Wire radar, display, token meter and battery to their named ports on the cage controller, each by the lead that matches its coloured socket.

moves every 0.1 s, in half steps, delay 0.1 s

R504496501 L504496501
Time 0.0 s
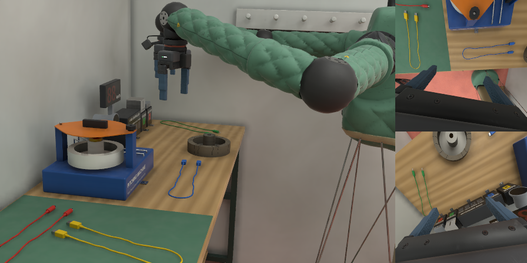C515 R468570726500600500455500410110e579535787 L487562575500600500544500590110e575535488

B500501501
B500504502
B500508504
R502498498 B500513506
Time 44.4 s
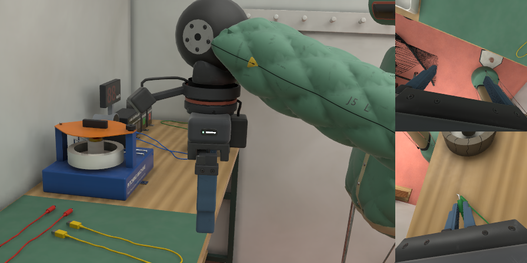C515 R516629763512587452403501477011e620556734 L509562387500600500503500600110e620551344

R478482482500556502500
R469484488498556502500
R458490493498556500500
R451494499500556500500
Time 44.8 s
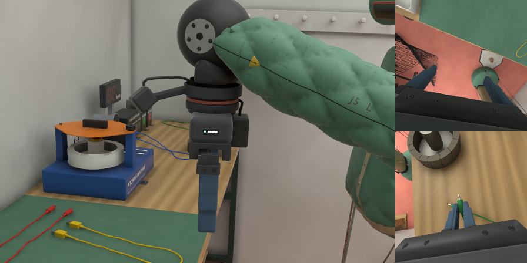C515 R510627760491587451401500517011e627558735 L510562387500600500503500600110e620551344

R447496499500556500500
R447496503500554502500
R446496504500556502500
R446496504500554502500
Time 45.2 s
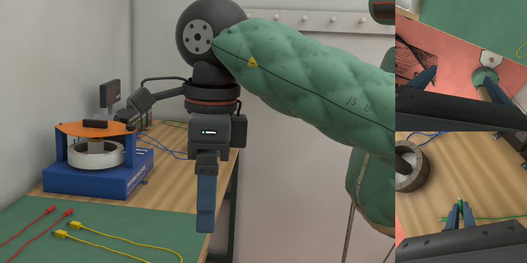C515 R498627761473587458416500555011e628558735 L509562387500600500503500600110e620551344

R444496504500554502500
R444498506500554502500
R442498507500556502500e475490497
R444498506500556502500e469486497 Le497488503
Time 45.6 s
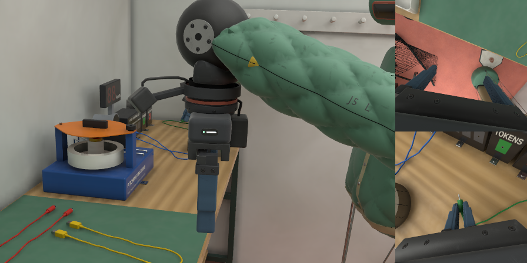C515 R486627763458586472444500583011e626558735 L509562387500600500503500600110e620551344

R442498509500556502500
R443498510500556502500
R441500509500556500500
R436500508500556500500
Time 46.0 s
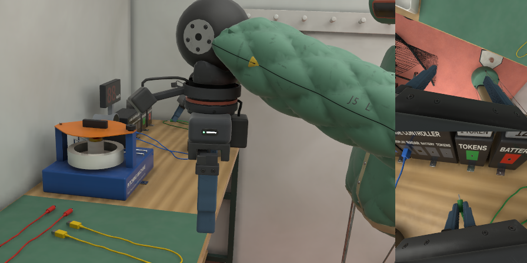C515 R472628765449586493487500599011e619555734 L509562387500600500503500600110e620550344

R435502510500552502500e423480484
R435506510500538502500e416482482
R439506509502524500500e415486478
R459508507
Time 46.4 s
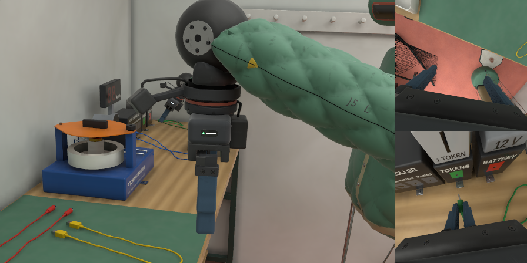C515 R457630767449586508515500599011e604552731 L509562387500600500503500600110e620550344

R479502505
R494498501
hold
hold
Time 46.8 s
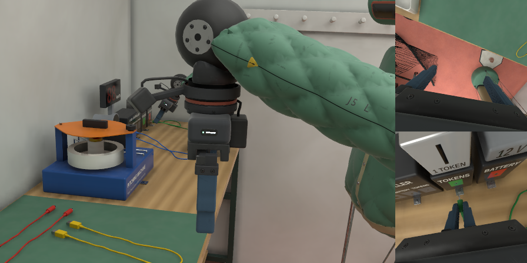C515 R454631768449586509516500599011e600551730 L510562387500600500503500600110e621551344

hold
hold
R498496498
R494496499500502502500
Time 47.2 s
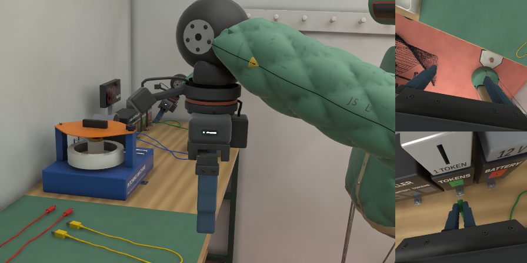C515 R454631768450586509516500599011e600552729 L509562387500600500503500600110e621551344

R490496500
R490496500
R490494500
R490496500
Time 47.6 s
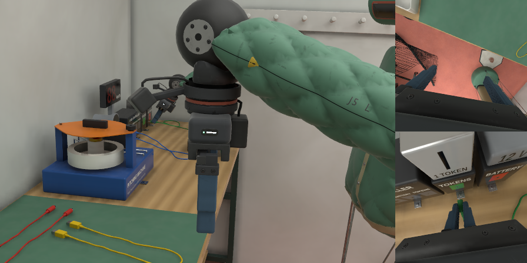C515 R452631768449585509517500599011e598552729 L509562387500600500503500600110e621551344

R492496500
R492496500
R492496502
R490496502
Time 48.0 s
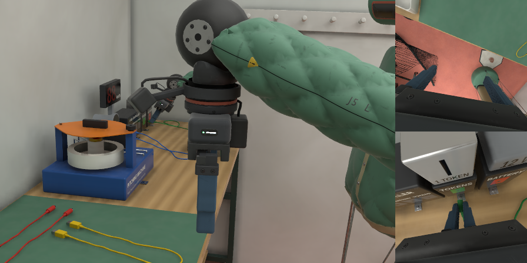C515 R449631769449586509517500599011e595552728 L509562387500600500503500600110e621551344

R490496500
R490494500
R492494500
R492494502
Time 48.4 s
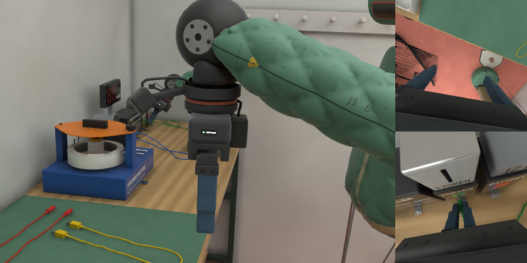C515 R447631769449586509517500599011e592552727 L509562387500600500503500600110e621551344

R492496500
R490496500
R488496501
R488496501
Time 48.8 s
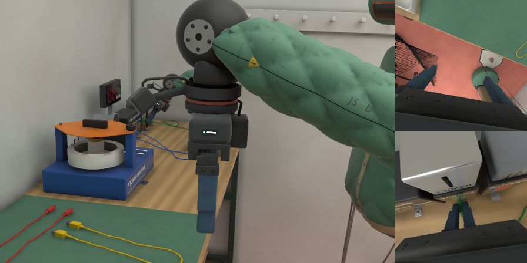C515 R445631770449586509517500599011e589552726 L510562387500600500503500600110e620551344

R486496503
R484496503
R484496503
R480496504501502504500
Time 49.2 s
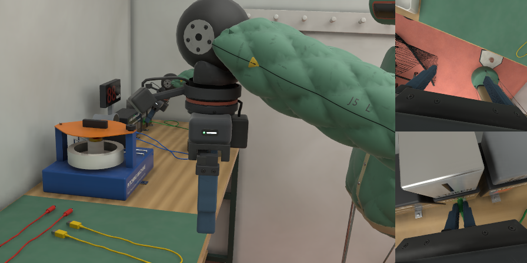C515 R444631770451587508517500599011e587552725 L510562386500600500503500600110e620551344

R477496505
R500498500501500504500
hold
hold
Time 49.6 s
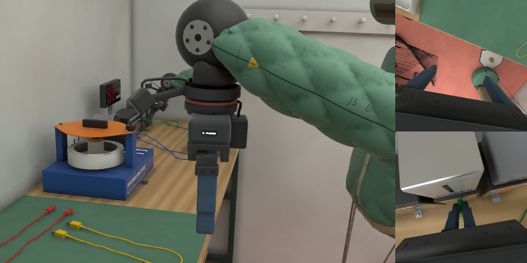C515 R444631770451587508517501599011e586552724 L509562387500600500503500600110e620550344

hold
R497496497500500502500
hold
R499496496501500504500
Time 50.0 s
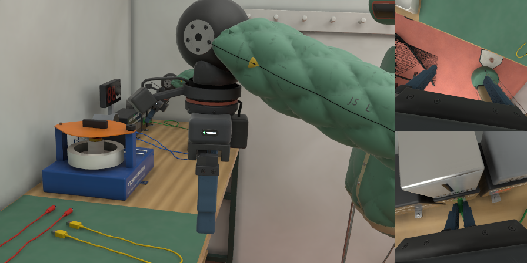C515 R444631770450586509517500599011e587552725 L509562387500600500503500600110e620551344

R501496496
R503496497
hold
hold
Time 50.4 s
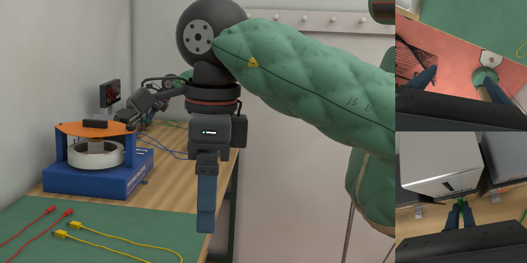C515 R444631770449586509517500599011e589552725 L509562387500600500503500600110e621551344

R503494495
hold
hold
R503494497500500500500
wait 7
R503496497500500500516
hold
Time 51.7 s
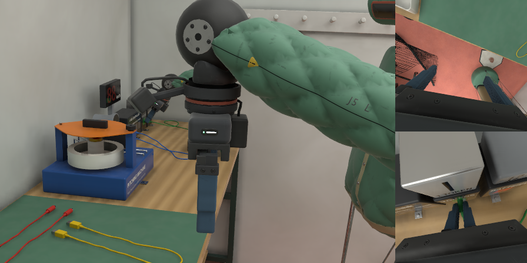C515 R444631770449586509517500598015e589552726 L509562387500600500503500600110e621551344

hold
R502494500
R504490499
R516476497
